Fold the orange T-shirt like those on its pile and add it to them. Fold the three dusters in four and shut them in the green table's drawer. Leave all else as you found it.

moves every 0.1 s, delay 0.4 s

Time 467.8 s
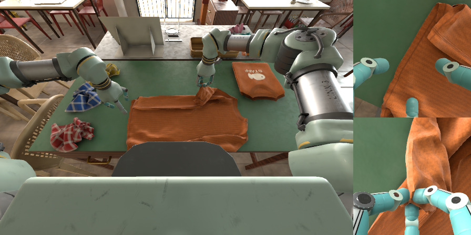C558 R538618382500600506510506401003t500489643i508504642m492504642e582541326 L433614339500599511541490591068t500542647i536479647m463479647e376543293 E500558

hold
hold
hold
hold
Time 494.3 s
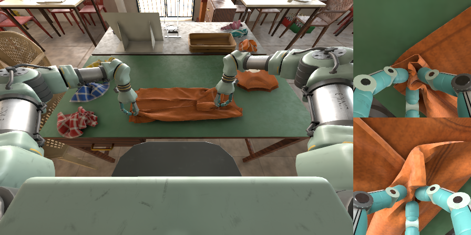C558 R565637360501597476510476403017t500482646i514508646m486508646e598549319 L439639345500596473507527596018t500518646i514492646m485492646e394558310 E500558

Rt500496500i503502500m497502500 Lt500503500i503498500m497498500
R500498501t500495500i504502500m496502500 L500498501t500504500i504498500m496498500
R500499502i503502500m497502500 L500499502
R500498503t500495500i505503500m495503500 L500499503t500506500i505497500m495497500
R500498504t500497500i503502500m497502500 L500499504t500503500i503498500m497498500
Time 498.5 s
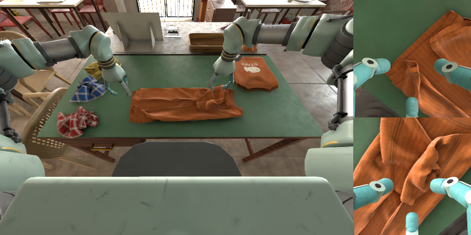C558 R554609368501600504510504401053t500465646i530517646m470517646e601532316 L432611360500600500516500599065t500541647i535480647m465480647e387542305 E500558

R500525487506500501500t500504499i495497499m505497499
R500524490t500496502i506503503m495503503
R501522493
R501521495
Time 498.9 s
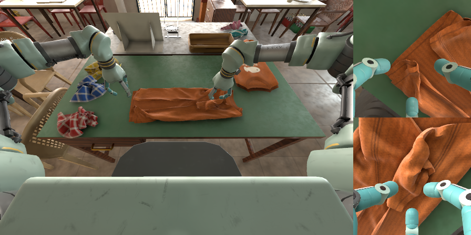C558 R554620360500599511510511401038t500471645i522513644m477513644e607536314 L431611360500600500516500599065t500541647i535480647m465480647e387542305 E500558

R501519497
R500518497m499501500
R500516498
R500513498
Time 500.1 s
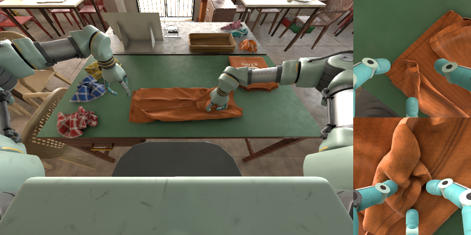C558 R555637356499599516510516402043t500470647i526515647m474515647e609547313 L431611360500600500516500599065t500541647i535480647m465480647e387542305 E500558

R500499500t500508497i490494496m510494496
Rt500519493i477487489m523486489
R500499501t500528486i466481478m534480478
Rt500526486i469483478m530482478
R500499501t500515493i483490489m517490489
Rt500509497i489494495m511494495
Rt500505499i494498499m506497498
Rt500505500i497499502m504499501
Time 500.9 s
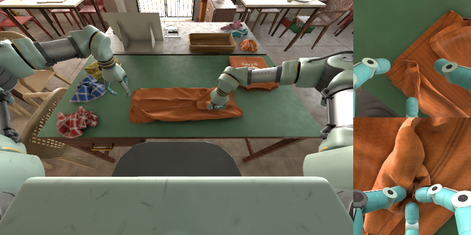C558 R555637356499599516510516402002t500488640i506503638m494503638e609548313 L431611360500600500516500599065t500541647i535480647m465480647e387542305 E500558

Rt500504500i498500502m503500501
Rt500499501i504503503m497502503
Rt500492502i510507504m491506504
Rt500490502i512508504m489507504
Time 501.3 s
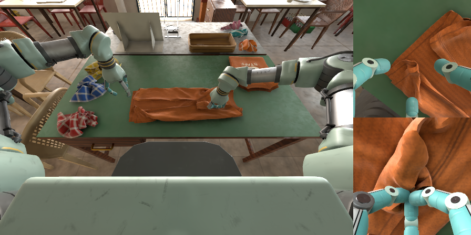C558 R555638357499599516510516402000t500488642i505501639m494502639e608548313 L431611360500600500516500599065t500541647i535480647m465480647e387542305 E500558

Rt500491503
Ri505503502m495503502
R500499500t500503500i496498499m504498499
Rt500512495i486492493m514492493
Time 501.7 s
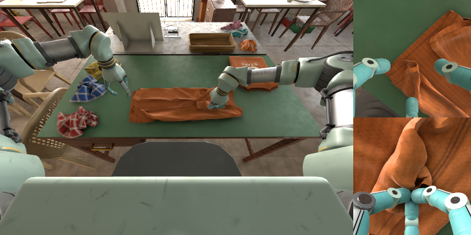C558 R555638357499599516510516402005t500488644i509505643m491505643e608548313 L431611360500600500516500599065t500541647i535480647m465480647e387542305 E500558

Rt500519491i477487487m523487487
hold
Rt500509496i489493493m512493493
Ri490494494
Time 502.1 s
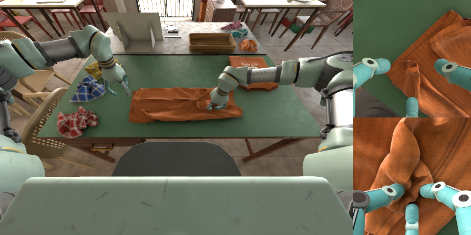C558 R555638357499599516510516402023t500480646i517510646m483510646e608548313 L431611360500600500516500599065t500541647i535480647m465480647e387542305 E500558

Rt500512494i487492491m514492490
R500499500t500519489i479487483m522487482
Rt500521487i477486480m525486479
Rt500522485i475485478m526485477
Rt500522485i475484477m527484476
hold
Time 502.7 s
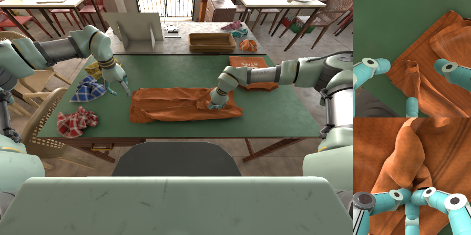C558 R554638357499599516510516402000t500490643i505504641m494504642e608548314 L431611360500600500516500599065t500541647i535480647m465480647e387542305 E500558

Rt500523485i474484477
Rm527484475
hold
Rt500523484i474484476
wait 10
R500494500
R500489501
R500482503
R500478505
R501476509497500499500
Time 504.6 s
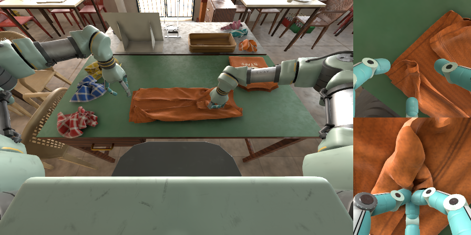C558 R554638357499599516510516402000t500491643i505504642m494504642e608548314 L431611360500600500516500599065t500541647i535480647m465480647e387542305 E500558

R502476513493500499500
R502478517490500500500
R502480519489500500500
R502484519491500500500
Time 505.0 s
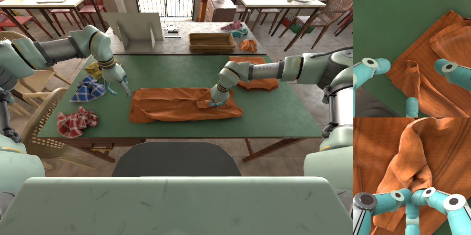C558 R554633359499599516510516402000t500491643i505504642m494504642e608545314 L431611360500600500516500599065t500541647i535480647m465480647e387542305 E500558

R502488515493500500500
R501492509
hold
hold
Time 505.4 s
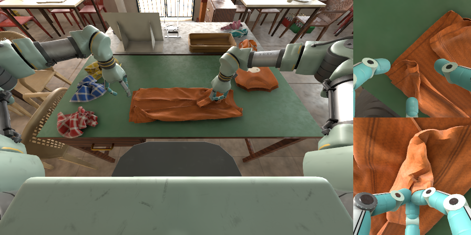C558 R555625365500600504510504401000t500491643i505504642m494504642e603541317 L431611360500600500516500599065t500541647i535480647m465480647e387542305 E500558

R500499500500500500500
hold
hold
hold
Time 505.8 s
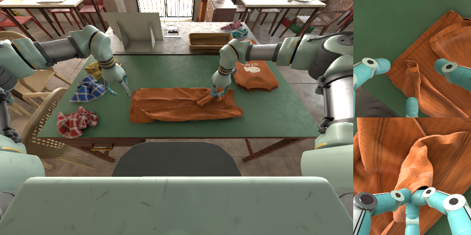C558 R555624367500600500510500400000t500491643i505504642m494504642e601540318 L432611360500600500516500599065t500541647i535480647m465480647e387542305 E500558

hold
R501498498
hold
hold
hold
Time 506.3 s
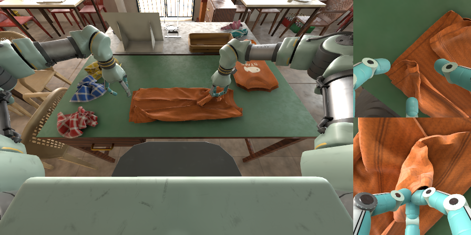C558 R555624368500600500510500400000t500491643i505504642m494504642e600540318 L431611360500600500516500599065t500541647i535480647m465480647e387542305 E500558

hold
R500499499
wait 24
R500500502
R500502505
R500505510
R499507513
R499509515
R499510514
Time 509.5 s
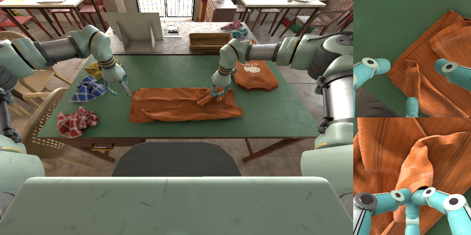C558 R555624368500600500510500400000t500491643i505504642m494504642e600540318 L431611360500600500516500599065t500541647i535480647m465480647e387542305 E500558

R500511513499500500500
R499512512498500500500
R499514511496500500500
R499514510496500500500
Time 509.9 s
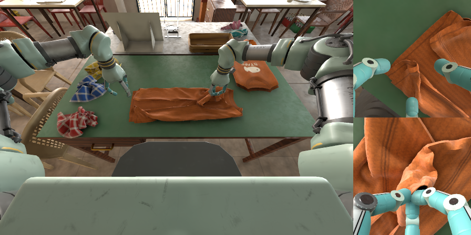C558 R555626372500600500510500400000t500491643i505504642m494504642e597542320 L431611360500600500516500599065t500541647i535480647m465480647e387542305 E500558

R499514507496500500500
R499511505497500500500
R500507502498500500500
hold
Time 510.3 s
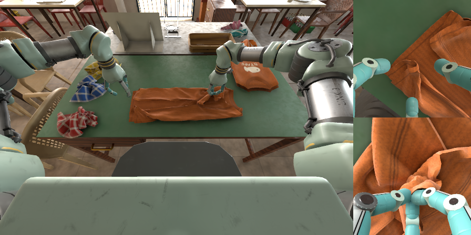C558 R555630376500600498510498401000t500491643i505504642m494504642e592546322 L432611360500600500516500599065t500541647i535480647m465480647e387542305 E500558

hold
hold
hold
hold
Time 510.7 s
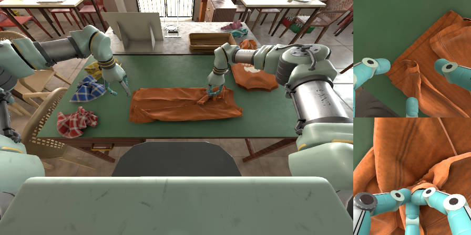C558 R554635379500600494510494401000t500491643i505504642m494504642e587550324 L432611360500600500516500599065t500541647i535480647m465480647e387542305 E500558

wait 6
Rt500521486i476485479m525485478
Rt500519488i478487482m523486481
Rt500518489i480487484m521487483
Rt500511494i487492491m513492490
R500498499t500497500i503501501m498501500
Rt500490503i512506505m489506504
R500499500t500489503i513507505m487507504
Ri511506504
Rt500497501i505503501m495503502
Ri501501500m499500501
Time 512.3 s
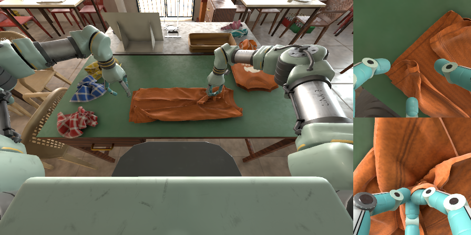C558 R554635379500600493510493401001t500489644i506504642m494504643e586551324 L432611360500600500516500599065t500541647i535480647m465480647e387542305 E500558

Rt500497500i503501500m498501500
hold
R501498500t500495500i504502500m496503500
R501498501t500496500i504502500m496503500
R501498503t500496500i504503500m496503500
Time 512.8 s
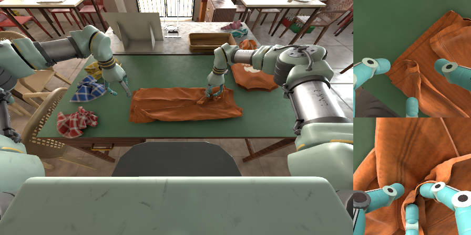C558 R554635379500600493510493401025t500479647i518510647m482510647e586551325 L432611360500600500516500599065t500541647i535480647m465480647e387542305 E500558

R500499504t500495500i505503500m495503500
R500499506
R500499507501500500500t500494500i505503500m495503500
R501498511503500500500m496502500
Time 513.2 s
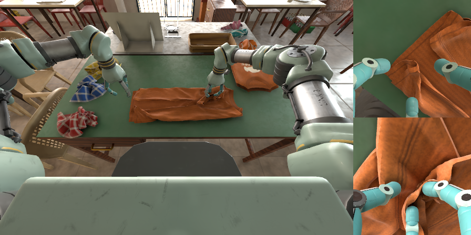C558 R554635380500600493510493401034t500474647i522512647m478513647e586551325 L432611360500600500516500599065t500541647i535480647m465480647e387542305 E500558

R501497516509500500500t500495500i505503500m495502500
R500495519514500500500m496502500
R500489515515500500500
R498479507511500500500
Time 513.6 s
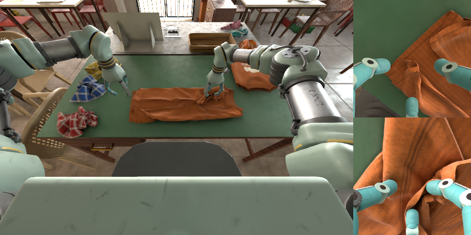C558 R554635382500600494510494401046t500468647i527515647m473516647e583552325 L432611360500600500516500599065t500541647i535480647m465480647e387542305 E500558

R496466498
R493457493503499500500
R491455489501497500500
R489459487499493500500
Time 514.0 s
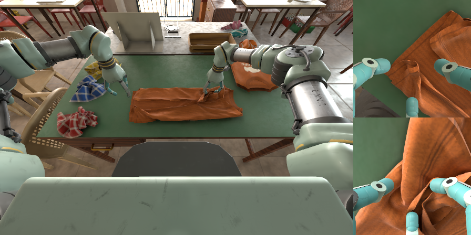C558 R554634388500600507510507401054t500465647i530518647m469518647e585551325 L432611360500600500516500599065t500541647i535480647m465480647e387542305 E500558

R487465483498487500500
R486469480497483499500
R484473476496480499500
R482475473496478499500
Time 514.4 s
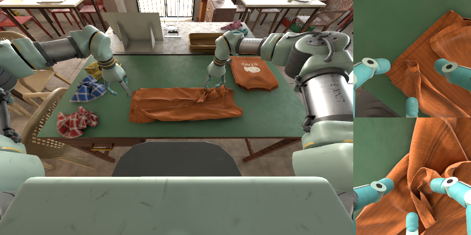C558 R552621387500599511512511401055t500465647i531518647m469518647e589543323 L431611360500600500516500599065t500541647i535480647m465480647e387542305 E500558

R480477469496478499500
R478479466496478499500
R475483462496478499500e495482498
R475486461496479499500
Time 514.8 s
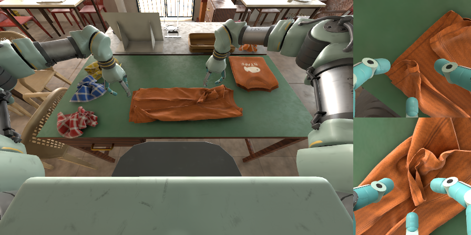C558 R547611381499600507530507405055t500465647i531518647m469518647e590535322 L431611360500600500516500599065t500541647i535480647m465480647e387542305 E500558

R478491465497482499500
R483494472497487499500
R490497483498492500500
R496498491 L501498499
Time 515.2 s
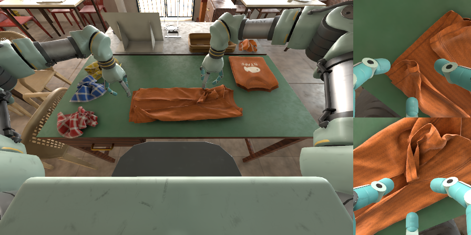C558 R538605368499600503556502417055t500465647i531518647m469518647e590527321 L432611360500600500516500599065t500541647i535480647m465480647e387542305 E500558

hold
R501499498500500500500
hold
hold
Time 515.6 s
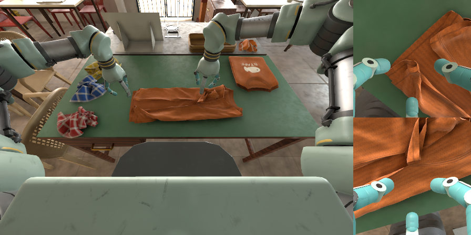C558 R534603361500600500565500424055t500465647i531518647m469518647e589525321 L432611360500600500516500599065t500541647i535480647m465480647e387542305 E500558

hold
B501505500
B504516501
B507530501
B511542501
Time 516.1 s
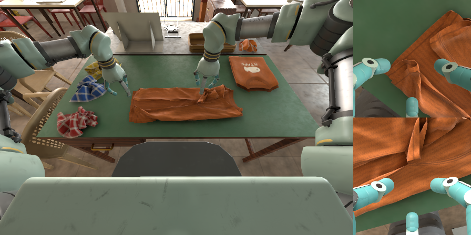C558 R534603361500600500565500424055t500465647i531518647m469518647e589525320 L432611360500600500516500599065t500541647i535480647m465480647e387542305 E500558

B513551502
B514556502
B513556502
B512551501
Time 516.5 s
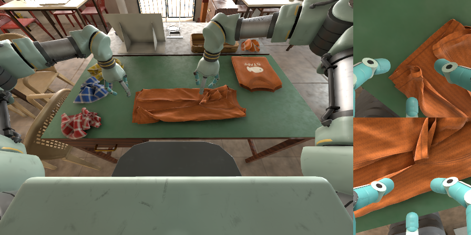C558 R533604361499600500565501424055t500465647i531518647m469518647e588525321 L430610360500600500516500599065t500541647i535480647m465480647e387542305 E500558

B510542501
B508530501
R505499498 B504515501
hold
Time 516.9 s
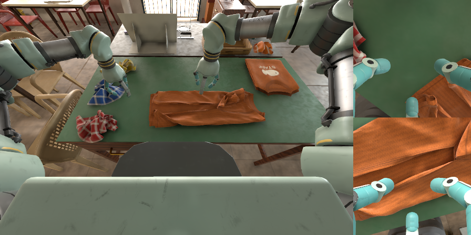C558 R534603361500600500565500424055t500465647i531518647m469518647e593525319 L432611360501600500516500599065t500541647i535480647m465480647e391542304 E500558

hold
hold
hold
hold
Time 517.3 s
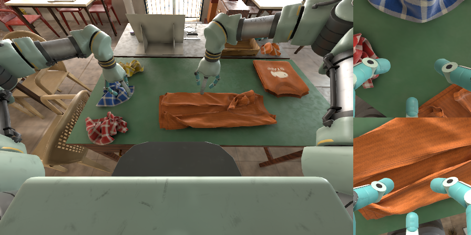C558 R536603361501600500565500424055t500465647i531518647m469518647e592525319 L433611359501600500516500599065t500541647i535480647m465480647e390542305 E500558

hold
hold
hold
hold
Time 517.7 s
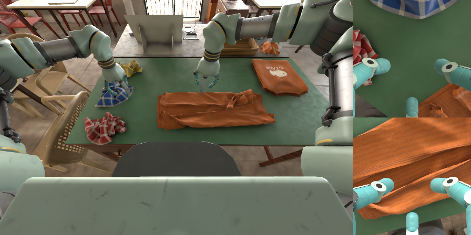C558 R534603361500600500565500424055t500465647i531518647m469518647e588525321 L431611360500600500516500599065t500541647i535480647m465480647e386542305 E500558

hold
hold
hold
R494501495500497500500 L506500501500501500500
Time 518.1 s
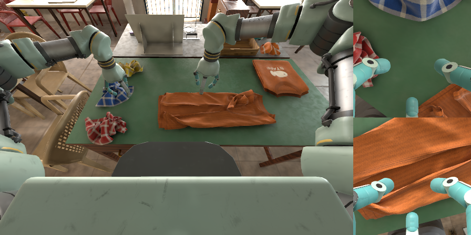C558 R534603361500600500565500424055t500465647i531518647m469518647e589525320 L432611360500600500516500599065t500541647i535480647m465480647e387542305 E500558

R486505490500494500500t500499500i501500500 L513502504500502500500
R476509483500490501500 L522505508500504501500
R468512478501486501500 L529508512500505501500t500499500i499500500
R462514475501484501500 L533509514500506501500
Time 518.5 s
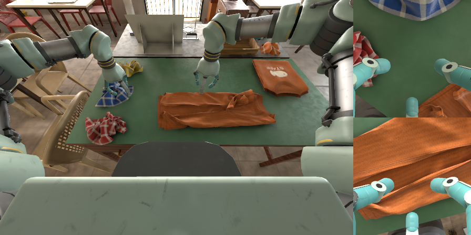C558 R534603361500600500565500424055t500465647i531518647m469518647e589525320 L432611360500600500516500599065t500541647i535480647m465480647e387542305 E500558

R460515473501483501500i501501500m499500500 L535509515500506501500i498501499m502501499
R459516473500483501500 L536509515500506501500i499500500m501501500
R459515473500483501500 L536509515500506501500t500499500
R459515473500483501500 L536510514500506501500
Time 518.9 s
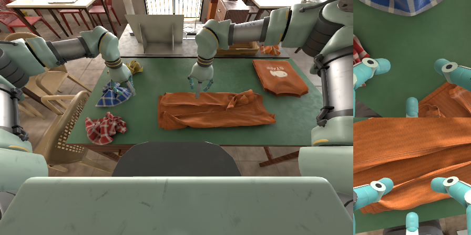C558 R526607356499600500574501432056t500464647i531518647m469518647e586526322 L438613363500600500520500598065t500540647i535480647m465480647e392543309 E500558

R459516472500483501500t500499500m499501500 L535509514500506501500
R459516473501483501500 L535509514500506500500i500501500
R459515473501483501500 L535509515501506500500t500499500i499501500m501500500
R459515473500483501500 L536509515501506500500
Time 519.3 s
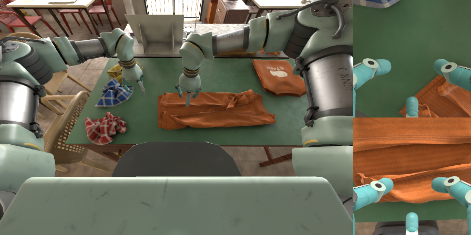C558 R513612348499600501585501448057t500464647i532518647m468518647e578529325 L450617368499600499527501596063t500540647i534480647m466480647e402545316 E500558

R460515473500483501500t500499500 L536509515501506501500t500498500i498501500m502501500
R460515473500483501500 L536509515500506501500t500499500i499500500m501501500
R461515474501483501500 L535509514500506501500
R466513477501486501500 L530508511500505501500
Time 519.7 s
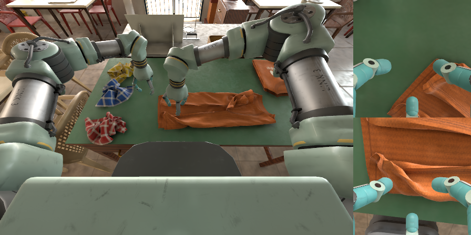C558 R499618339498600501594502465058t500463647i532519647m467519647e567532328 L461620374498600499533501594062t500539647i534481647m466480647e414547321 E500558

R473510482501489501500 L523506508
R484506488500493501500 L514503505
L507500502500501500500
L503499500
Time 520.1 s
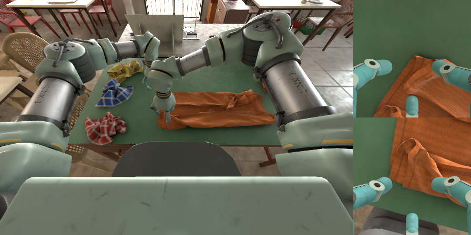C558 R486623330497600500599503484059t500462647i532519647m467519647e554536329 L472624379497600499540502592060t500538647i533481647m467481647e427550326 E500558

hold
R500498499500500500500
hold
R502501499501500500500t500501500 L502501499500500501500
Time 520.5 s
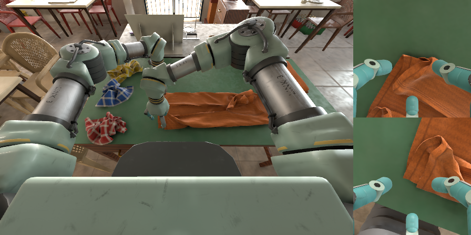C558 R481625327496600500600504492059t500462647i532519647m467519647e547538328 L477625381497600499542502591060t500538647i533481647m467481647e435552327 E500558

R506507499502499501500 L505506500499501502500
R512514499504498503500i499500500m501499500 L509513501497502503500t500499500i499501500m501501500
R516520499506497505500 L513520502494504504500
R516523498506496505500t500501500 L513523502494504505500t500497499i496503499m503502499
R511523498506497504500 L510522501495504504500t500499500i499501500m501500500
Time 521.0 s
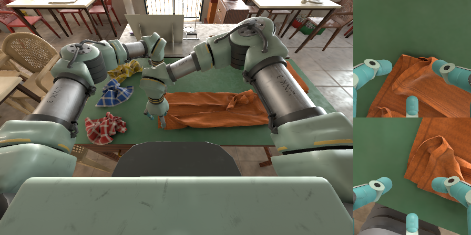C558 R480625327496600500600504492059t500462647i532519647m467519647e547538328 L477625381497600499542502591060t500538647i533481647m467481647e436552327 E500558

R506520498504497503500m501500500 L505520499497502503500
R502519498 L501517498
R500516499 L500516497
R500515499 L499514498
